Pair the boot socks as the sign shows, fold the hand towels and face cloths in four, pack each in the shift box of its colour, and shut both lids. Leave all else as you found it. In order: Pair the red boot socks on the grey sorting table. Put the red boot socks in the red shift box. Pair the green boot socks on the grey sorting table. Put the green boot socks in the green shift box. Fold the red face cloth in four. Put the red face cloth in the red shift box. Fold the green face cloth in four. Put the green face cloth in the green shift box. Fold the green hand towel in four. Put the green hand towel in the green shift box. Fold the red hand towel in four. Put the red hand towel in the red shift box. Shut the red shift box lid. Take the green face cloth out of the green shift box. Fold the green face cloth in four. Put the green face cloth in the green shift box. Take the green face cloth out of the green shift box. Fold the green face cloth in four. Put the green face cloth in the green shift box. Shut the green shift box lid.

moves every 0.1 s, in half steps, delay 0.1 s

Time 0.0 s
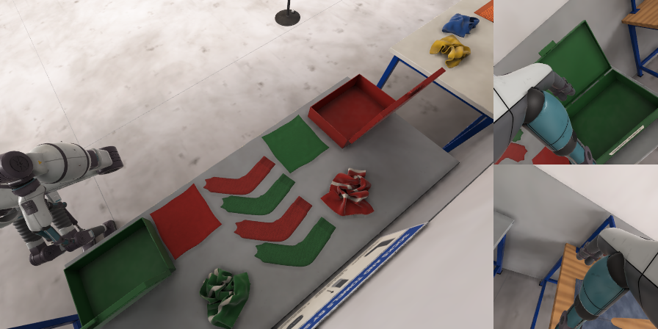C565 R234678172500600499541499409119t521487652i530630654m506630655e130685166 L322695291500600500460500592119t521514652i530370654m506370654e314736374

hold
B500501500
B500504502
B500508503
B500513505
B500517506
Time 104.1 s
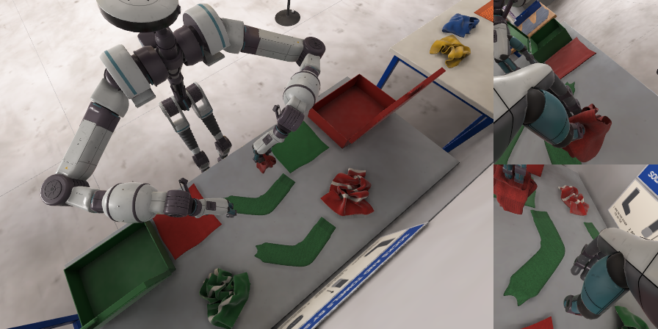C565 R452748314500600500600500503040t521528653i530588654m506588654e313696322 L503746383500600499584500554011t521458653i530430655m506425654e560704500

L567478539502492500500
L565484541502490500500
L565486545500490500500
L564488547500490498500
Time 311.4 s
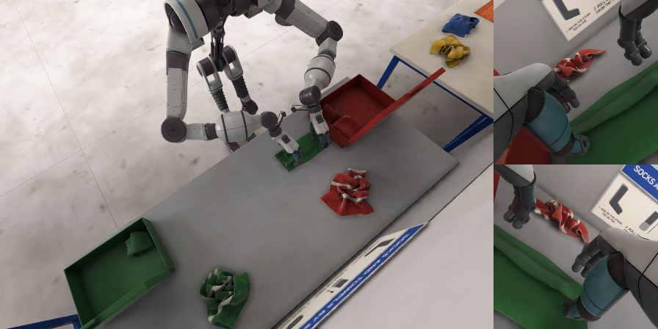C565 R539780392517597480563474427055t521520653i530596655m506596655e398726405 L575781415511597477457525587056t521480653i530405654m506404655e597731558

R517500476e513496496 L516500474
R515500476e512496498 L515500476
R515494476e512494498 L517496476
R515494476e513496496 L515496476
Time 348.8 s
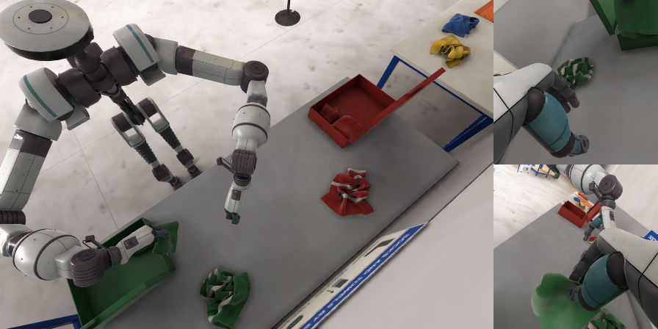C565 R394730284521597515579474555005t522544652i527570654m506569654e257695292 L469742316499600500523500597056t521480653i530405654m506404655e491697452

R454502466e475494507
R454498464
R454500466
R456504466
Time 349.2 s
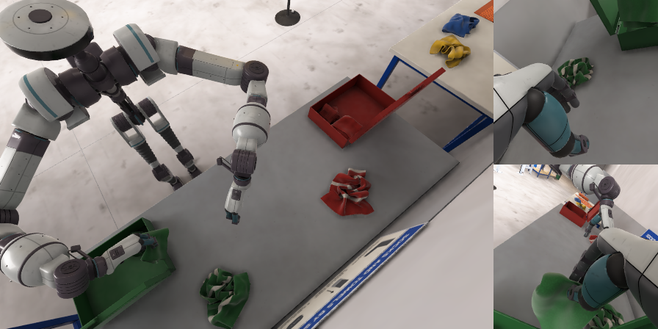C565 R384730276522597515579474556005t522544652i527570654m506569654e251694294 L469742316499600500523500597056t521480653i530405654m506404655e491697452

R456504464
R456508464
R456512466e481492506
R462512469
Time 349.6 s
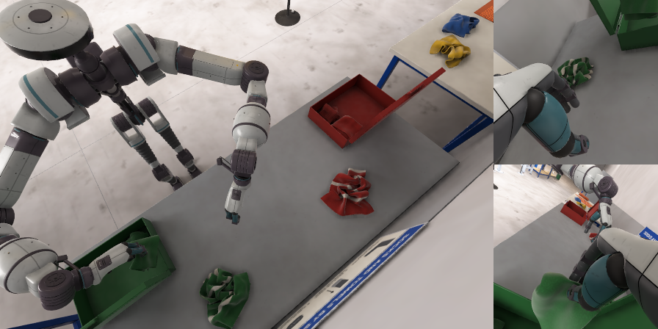C565 R373732268521597515579474556005t522544652i527570654m506569654e246694296 L469742316499600500523500597056t521480653i530405654m506404655e491697452

R467510472
R477510479
R484504486
R491502493
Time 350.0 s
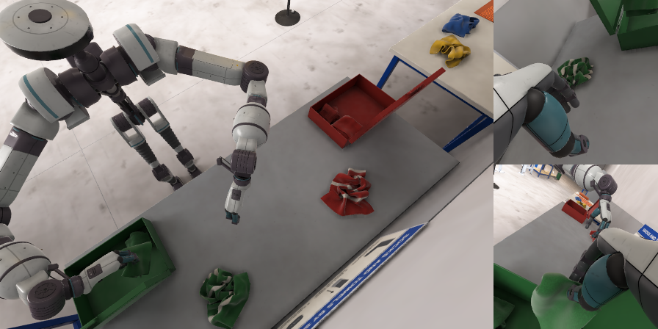C565 R368733263522597515579474556005t522544652i527570654m506569654e244694296 L469742316499600500523500597056t521480653i530405654m506404655e491697452

hold
hold
hold
hold
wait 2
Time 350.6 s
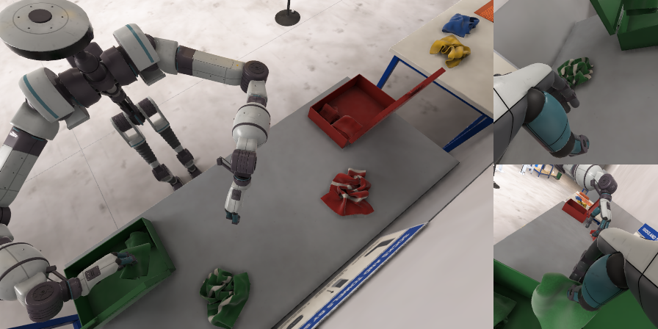C565 R367733262521597515579474556005t522544652i527570654m506569654e244694296 L469742316499600500523500597056t521480653i530405654m506404655e491697452

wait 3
R502508502502500498500
R504518503
R506530503503498496500
R508534503505498493500
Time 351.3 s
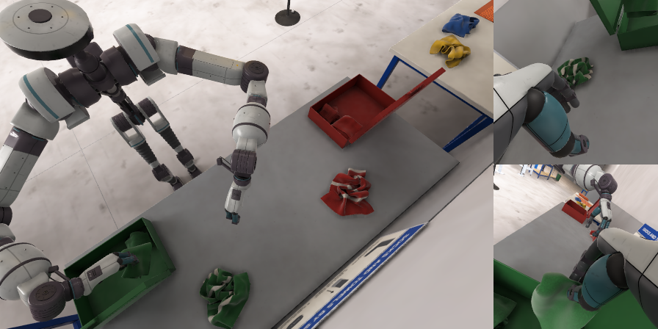C565 R368737263523596516578472556005t522544652i527570654m506569654e245696297 L469742316499600500523500597056t521480653i530405654m506404655e491697452

R507536505505498493500
R507538505505498493500e504516503
R507538505505500493500
R507538505505500493500
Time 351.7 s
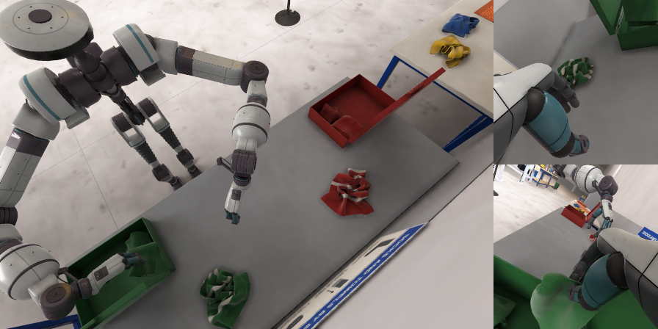C565 R370745264528594521576465556005t522544652i527571654m506569655e246700297 L469742316499600500523500597056t521480653i530405654m506404655e491697452

R505538505505500491500
R506536503507500491500
R506534503507500491500
R506530503505500493500
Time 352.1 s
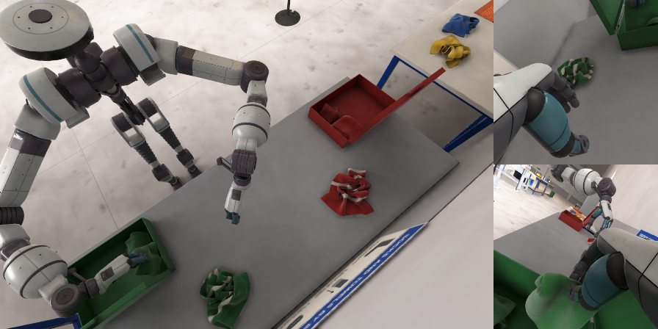C565 R372753265534590526573457554005t522545652i527571654m506569655e247705299 L469742316499600500523500597056t521480653i530405654m506404655e491697452

R506524503503500494500
R504516503503500496500
hold
hold
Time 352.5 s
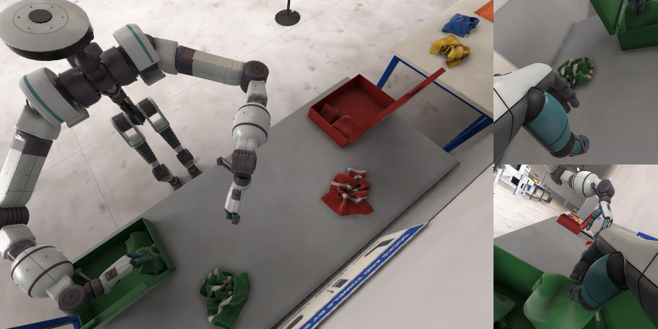C565 R373756266536589527572455553005t522545652i527571654m506569655e248708299 L469742316499600500523500597056t521480653i530405654m506404655e491697452

hold
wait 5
R504500503500500498500
R507502507
R513504512502500498500e502498498
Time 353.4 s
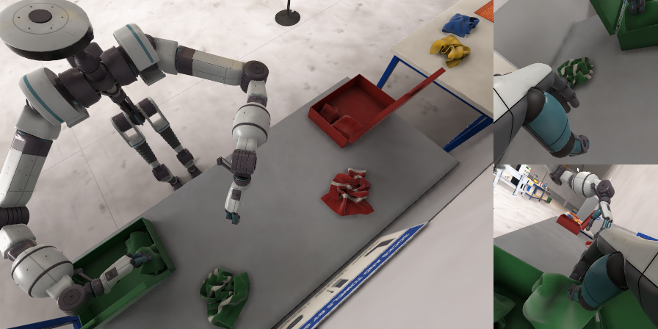C565 R373756267537589527571455553005t522545652i527571654m506569655e248708299 L469742316499600500523500597056t521480653i530405654m506404655e491697452

R515506512502502498500
R509510507503502496500
R503518504
R498522500
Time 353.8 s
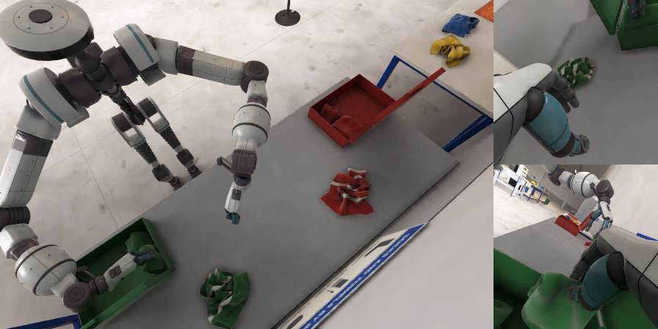C565 R375758268538588528571453552005t522545652i527571654m506569655e248709299 L469742316499600500523500597056t521480653i530405654m506404655e491697452

R496522497
R493520495
R489516492
R485514490
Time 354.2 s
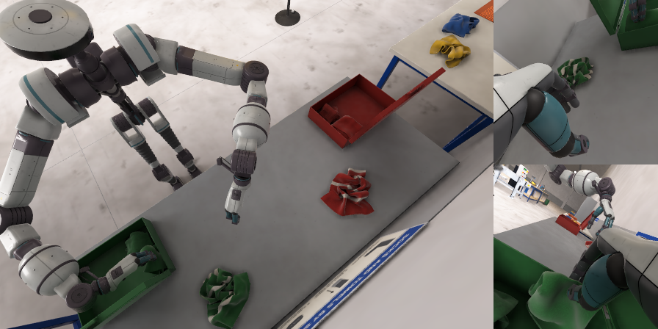C565 R374763267538588528571453552005t522545652i527571654m506569655e248711300 L469742316499600500523500597056t521480653i530405654m506404655e491697452

R483512488
R481510487
R481508487
R483508488
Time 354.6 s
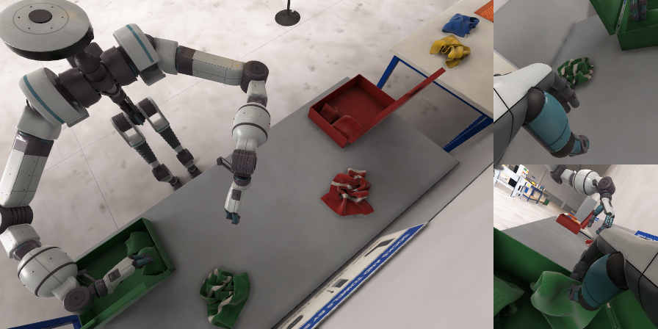C565 R370765265538588528571452552005t522545652i527571654m506569655e247712301 L469742316499600500523500597056t521480653i530405654m506404655e491697452

R483510488
R483510488
R483508488
R481506487e498492498
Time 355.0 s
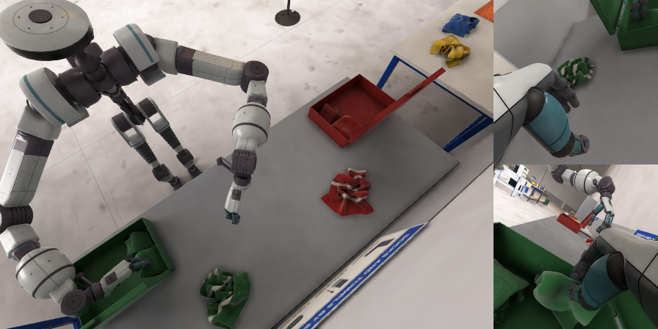C565 R366767262538588528571452552005t522545652i527571654m506569655e247712301 L469742316499600500523500597056t521480653i530405654m506404655e491697452

R482508485
R483506488
R487506490
R489502492
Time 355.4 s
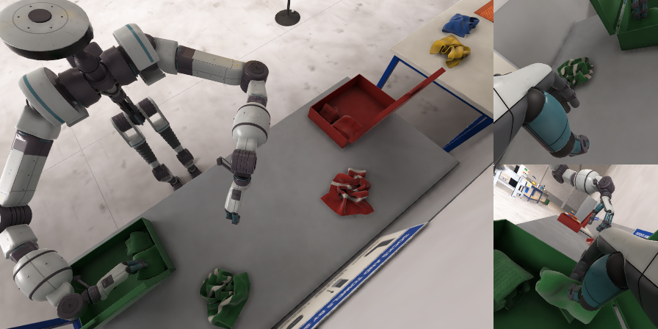C565 R363768259538588528571452552005t522545652i527571654m506569655e247711301 L469742316499600500523500597056t521480653i530405654m506404655e491697452

R493502495
hold
hold
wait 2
R497500496498500500500
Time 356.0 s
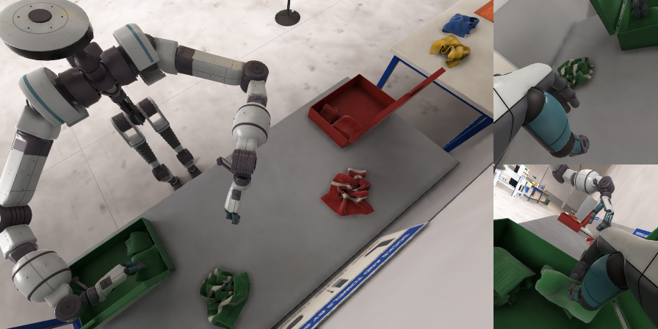C565 R362769259538588528571453552005t522545652i527571654m506569655e246711301 L469742316499600500523500597056t521480653i530405654m506404655e491697452

R491502493498500502500
R487504490497500504500
R485508490497500504500
R485508488497500504500
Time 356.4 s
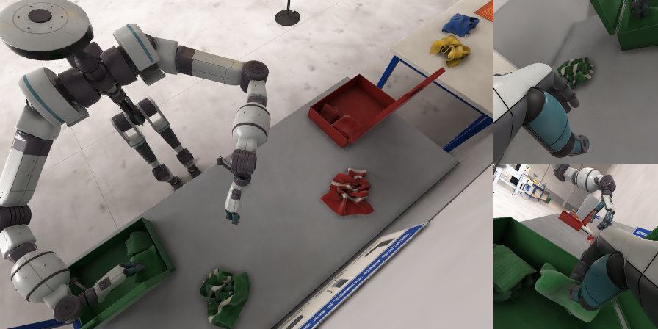C565 R360769257537589527572455553005t522545652i527571654m506569655e246711301 L469742316499600500523500597056t521480653i530405654m506404655e491697452

R485510488497500504500
R485512490497500506500
R487514492495500505500
R489514491495500507500
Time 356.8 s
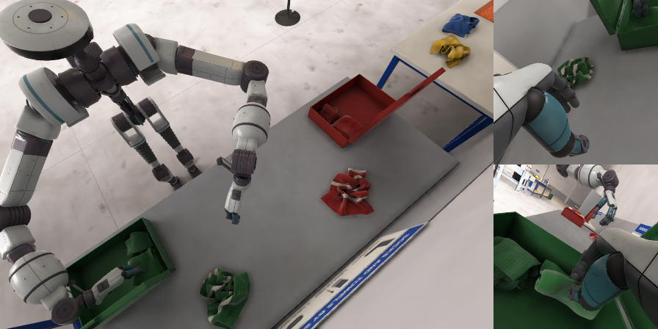C565 R357772254533591524573459554005t522545652i527571654m506569655e246710301 L469742316499600500523500597056t521480653i530405654m506404655e491697452

R491516493495500507500
R493518495495500507500
R493520495495500507500
R495518495495500507500
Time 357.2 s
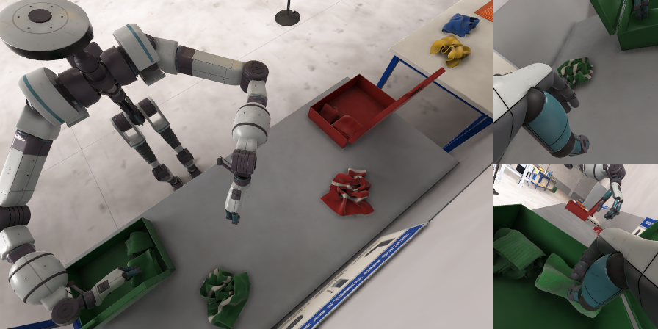C565 R355776253529593521575464555005t522545652i527571654m506569655e246710301 L469742316499600500523500597056t521480653i530405654m506404655e491697452

R494516497495500505500
R496512499496500503500
R498508500497500504500
hold
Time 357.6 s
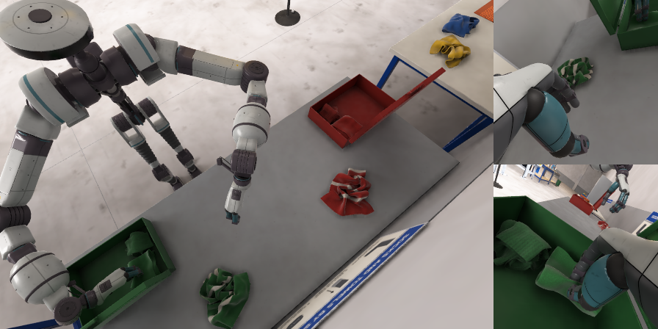C565 R354779252526595518576469556005t522544652i527571654m506569655e246710301 L469742316499600500523500597056t521480653i530405654m506404655e491697452

hold
hold
R498500498t503525490i502483493m500492496e499492496
R495500495t501506497i502500498m499506499
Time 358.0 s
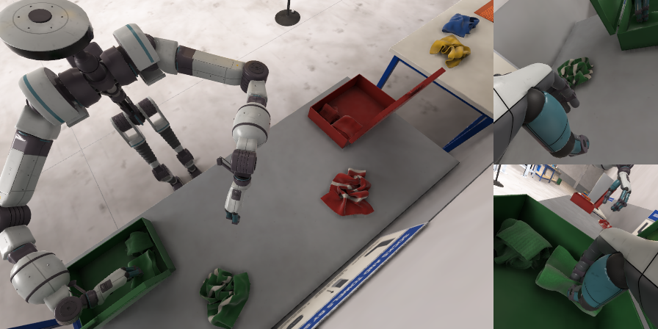C565 R354779252525595518577469557005t522544652i528571654m506569655e247710300 L469742316499600500523500597056t521480653i530405654m506404655e491697452

R493500495t499484501i502518501m499521500
R495498495t499476501i501524500m500518499
R495500495t499473501i500524500m500519500
R495498495t500485500i500512500m500511500
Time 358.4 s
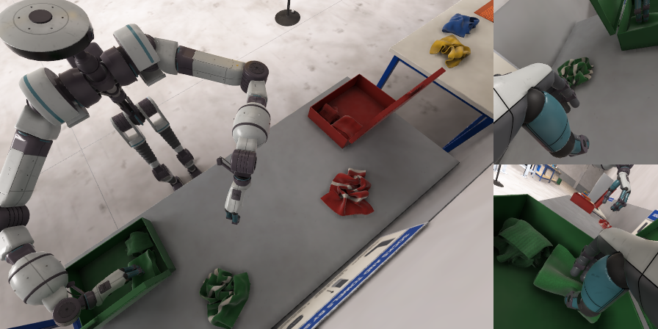C565 R352779251525595518577469556047t522524653i530593654m506589654e246709300 L469742316499600500523500597056t521480653i530405654m506404655e491697452

R495498495t500496500i500503500
R495498495
R494496497
R494494497i500499500
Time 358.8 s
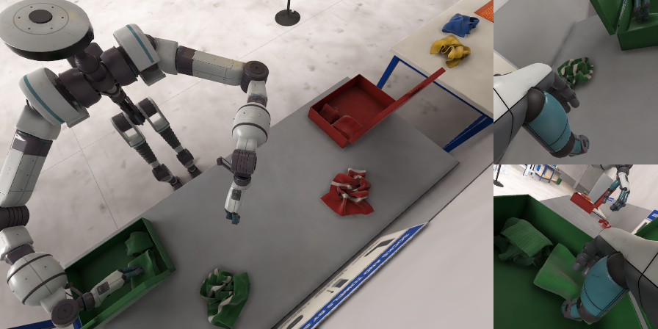C565 R351778250525595518577469556056t522520653i530596654m506596654e246709300 L469742316499600500523500597056t521480653i530405654m506404655e491697452

R494494497
R494492497
R495488495
R495486495
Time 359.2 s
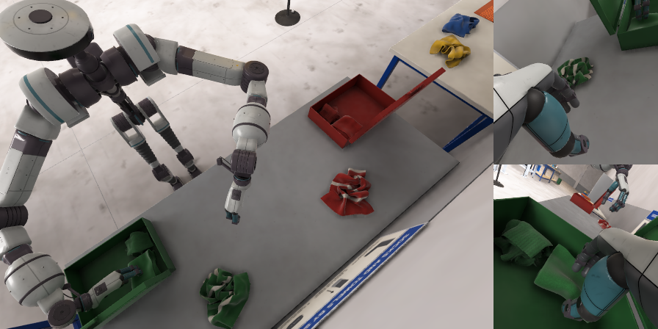C565 R350776249525595518577469556055t522520653i530596654m506596654e245708300 L469742316499600500523500597056t521480653i530405654m506404655e491697452

R496484497
R496480497
R496472497
R498468498
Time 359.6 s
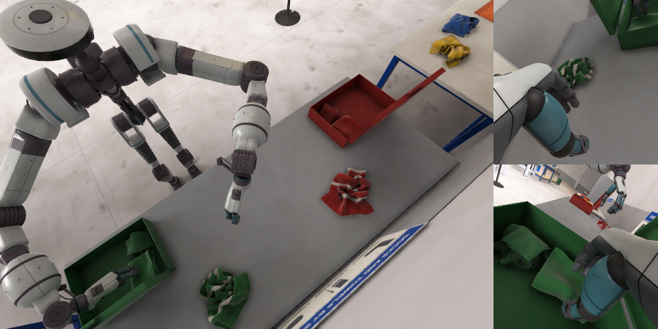C565 R349772249525595518577469556055t522520653i530596654m506596654e244706300 L469742316499600500523500597056t521480653i530405654m506404655e491697452

R498478500
R500492500
hold
hold
